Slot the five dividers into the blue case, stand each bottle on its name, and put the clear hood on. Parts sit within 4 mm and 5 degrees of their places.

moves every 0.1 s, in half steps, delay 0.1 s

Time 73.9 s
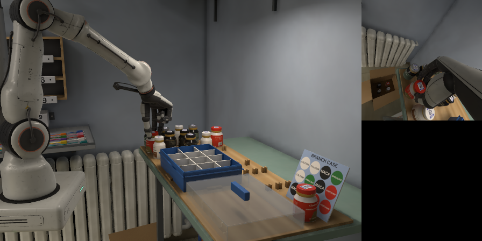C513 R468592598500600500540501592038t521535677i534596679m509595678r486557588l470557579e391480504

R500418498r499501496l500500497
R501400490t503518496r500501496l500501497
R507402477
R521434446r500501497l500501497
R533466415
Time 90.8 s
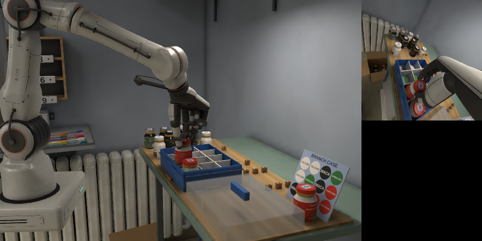C513 R499582520499600500545501589039t522537676i533598678m509597678r486560579l469559572e393480494

R498542498
R498530500
R498518500t501513498i499493499m500493498
R498508500t500504499i500498499m500498499
Rt501500500i500501500m500501500
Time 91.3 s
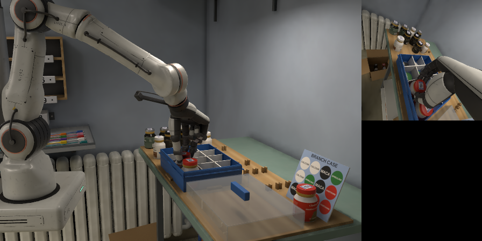C513 R499592520499600500545501589039t521537676i533598678m509597678r486561580l469559572e398480494

Rt500499500i500502500m500502500
Rt500499500i500502500m500502500
Rt500498500i500503500m500502500
Rt500497500i500503500m500503500
Rt500497500i500502500m500503500r500499501l500500501
Rt500497500i500500501m500503500r500500504l500499502
Rr500498505l501497507
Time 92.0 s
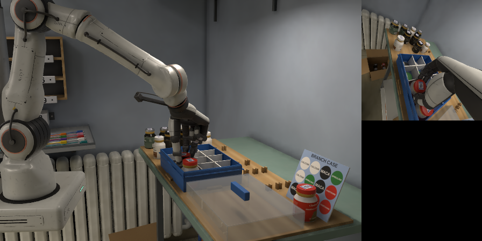C513 R499593520499600500545501589049t521532676i534603678m509602678r486560580l469559573e398480494

Rr500496507l501498504
Rr500498508l501498507
Rt501499500i500501499r500499506l501499506
Rr500501505l501499506
Rt500499500r500500503
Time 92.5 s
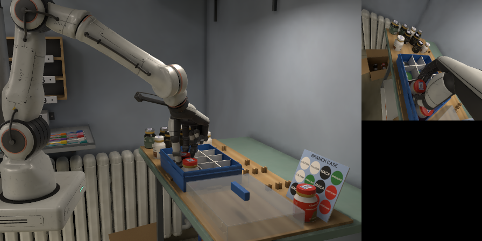C513 R499593520499600500545501589051t521530676i534603678m509603678r486557591l470556583e398480494

R498496498
R498486498
R498474502t500502500i500499500m500498500
R494454513t500503500i500500501m500499500
R486444531t501509499i500497500m500496499r500500498l500500498
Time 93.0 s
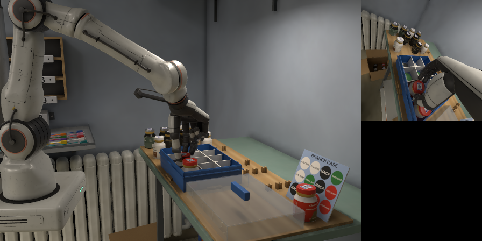C513 R499589520499600500545501589050t521531676i534603678m509602678r486557593l470556585e396480494

R476460560t500499500i500501500m500499500r500500501l501500500
R467486585500498500500t500498500i500498500r500500501l500500501
R464500596l500500501
R464500596
R462500598502498500500
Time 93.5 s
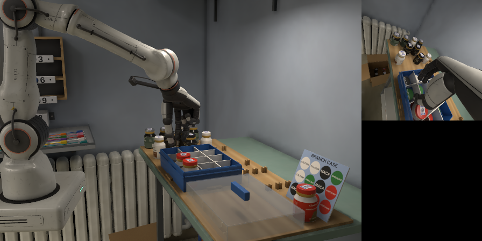C513 R492582540499600499544502590048t521532676i534601678m509601678r486557594l470555585e388479496

R462500598
R464500596
R462500596504498499500
R462500596
R464498596
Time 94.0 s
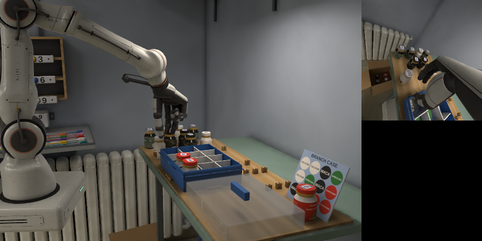C513 R482583566499600499543502590047t521532676i534601678m509601678r486557594l470555585e385479496

R464498596502498500500
R464500596
R464500598
R462500598504498499500
R464500594
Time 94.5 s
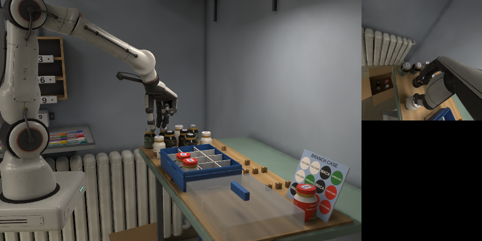C513 R472583593499600498542502591047t521532676i534601678m509601678r486557594l470555585e388479500

R464500592
R470500581502498500500
R476498565
R482498544
R489498525
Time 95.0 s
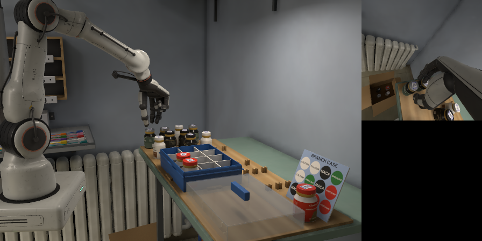C513 R464583615500600498540502591048t521532676i534601678m509601678r486557594l470555585e393481509

R495500511
hold
hold
R500498496
hold
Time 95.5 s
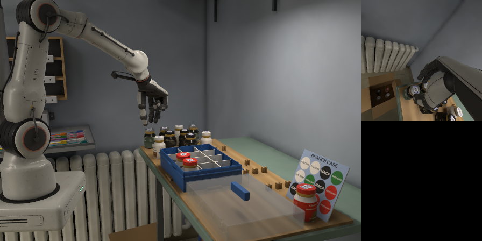C513 R463583617500600499540501591048t521532676i534601678m509601678r486557594l470555585e394481510

hold
hold
R500508496502496500500
R500520496502492500500
R501536494500492500500
R500542496
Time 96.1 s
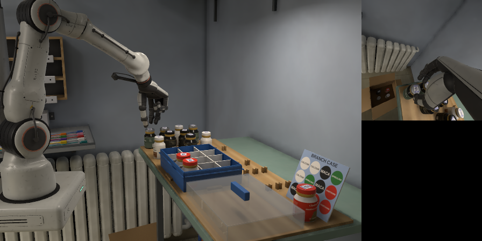C513 R463586617500600500538500593048t521532676i534601678m509601678r486557594l470555585e394481511

R498536498500498500500
R498524498
hold
R500502498
R500498498
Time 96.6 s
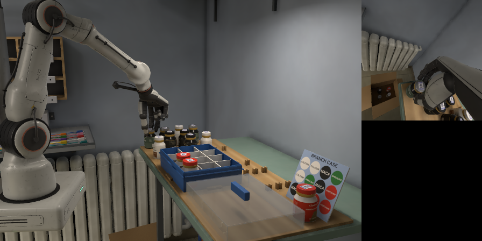C513 R463594616500600499535501593048t521532676i534601678m509601678r486557594l470555585e397482513

Rt500502500i500497500m500498500
Rt500504500i500495500m500495500
Rt500504500i500495500
Rt500504500i500495500m500495500
Rt500503500i500495500m500495500
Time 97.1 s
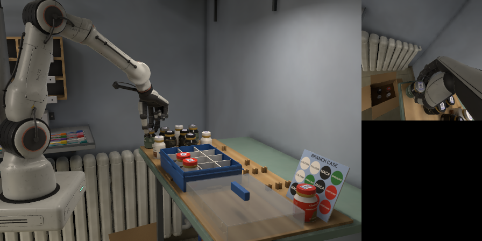C513 R463594616500600499536501593039t522536676i534596678m509596678r486557594l470555585e397482513

Rt500503500i500498500m500495500
Rt500498500i500500499m500495500
Rt500503499i500497499m500499499
Rt501511498i499493499m500497498r500500497l501500497
Rt501515497i499492499m500496498r500500496l501501496
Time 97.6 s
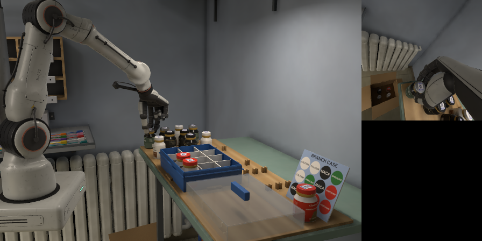C513 R463594616500600499536501593036t522535676i534593678m509592678r486557594l470555585e397482513

R498496498r500500496
R498486498t501513497i499492498m500494498r500500496l501501496
R500472498t501513497r500500496
R500444498t501514497r500500496l501501497
R498422498i499491498r499501496l500501497
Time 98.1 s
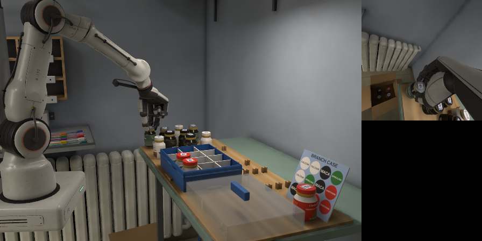C513 R463590616500600499536501593033t521537676i534593678m509592677r486557587l470557578e396482512

R501406494t501515497m500494498r499501496l500501497
R504404484t502517496i498490497m500493497r500501496l500501497
R516428454t502519496m499492498r500501497l500501497
R528462421r500501497
R534486404500502502500r499502498l500501498
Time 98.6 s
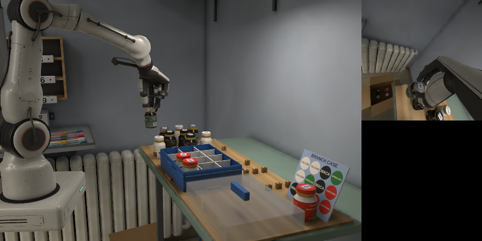C513 R466569610500600500536500593033t521538676i534592678m509591678r486558581l469559574e390480505

R537496400i499489497
R537502400498502500500
R537502400498502500500r500502499
R535500400
R537500398498502500500
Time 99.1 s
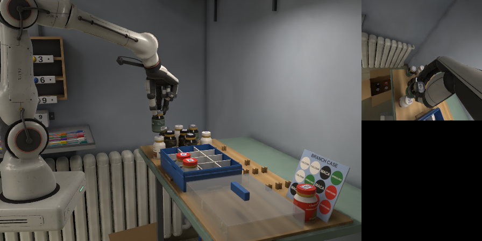C513 R476567584500600501537499593032t521538677i534592678m508591678r486561579l469560572e384479497

R537502398
R537502400
R535502400496502501500
R535502400
R534502404498502502500
